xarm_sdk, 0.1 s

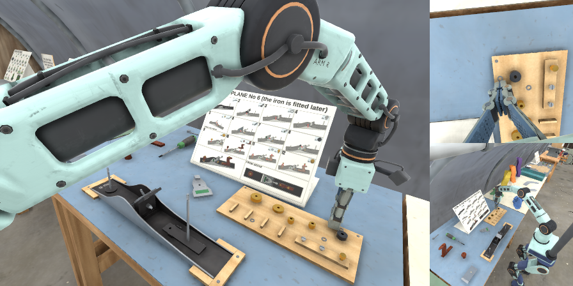R 644 -244 26, 0 1 -100, -98 -18 -1, 0. Base. Camera 100 -257 423, 74 53 -41, 60 -80 4
arm.set_servo_cartesian([644.1, -244.3, 26.5, -179.7, 0.5, -79.7])
arm.set_gripper_position(0)
base.move(0.0, 0.0, 0.0)

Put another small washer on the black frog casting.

arm.set_servo_cartesian([642.7, -244.3, 26.5, -179.7, 0.5, -78.7])
base.move(0.1, -0.1, 0.0)
